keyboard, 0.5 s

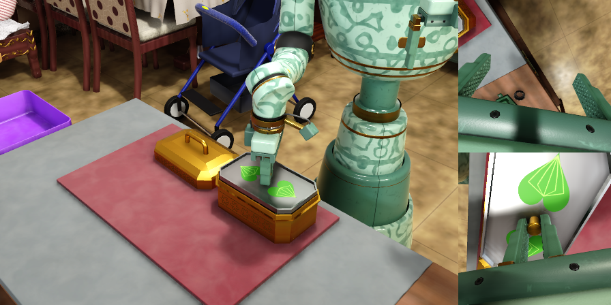R 73 645 853, 0 100 0, -24 0 -97, 17. L 387 394 867, 0 100 0, 100 0 4, 110. Base. Camera 750, 0 57 82, 100 1 0

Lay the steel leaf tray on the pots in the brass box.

R> f16 x17
